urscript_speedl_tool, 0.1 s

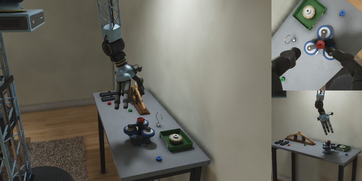R 8 482 1110, 40 91 -5, -55 20 -81, 69, tips 0 -47 176, 30 124 157, 0 45 178, -30 124 157. Camera 743, 0 38 93, 100 -1 0

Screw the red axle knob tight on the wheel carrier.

halt
